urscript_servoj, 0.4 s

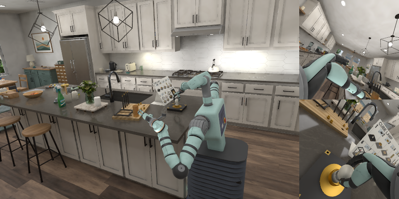R joints 27 107 -20 96 106 -61 47, 496 -525 100, -1 0 -100, 96 -26 -1, 38, tips 13 16 104, 20 67 105, 6 67 105. L joints 7 59 22 143 46 -36 115, 442 247 261, 53 -84 -6, -78 -47 -42, 81, tips 13 10 103, 18 -89 104, 3 -89 105. Torso joints 209. Base. Camera -222 1365 786, 46 -83 -31, -88 -47 -6
servoj([0.4673, 1.8708, -0.3447, 1.6823, 1.8486, -1.0732, 0.8144]) # right
rq_move(134) # right
set_thumb([0.013, 0.016, 0.104]) # right
set_index([0.020, 0.067, 0.105]) # right
set_middle([0.006, 0.067, 0.105]) # right
servoj([0.1186, 1.0318, 0.3841, 2.5010, 0.8025, -0.6278, 2.0013]) # left
rq_move(0) # left
set_thumb([0.013, 0.010, 0.103]) # left
set_index([0.018, -0.089, 0.104]) # left
set_middle([0.003, -0.089, 0.105]) # left
set_torso([0.209])
set_base([0.000, 0.000, 0.0000])

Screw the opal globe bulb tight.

servoj([0.8438, 1.6317, -0.5210, 1.7382, 1.6851, -1.9361, 2.0737]) # right
rq_move(181) # right
set_thumb([0.014, 0.029, 0.101]) # right
set_index([0.019, 0.060, 0.105]) # right
set_middle([0.005, 0.058, 0.103]) # right
servoj([0.1169, 1.0320, 0.3880, 2.5054, 0.8038, -0.6305, 2.0035]) # left
set_base([0.000, 0.000, -0.0005])
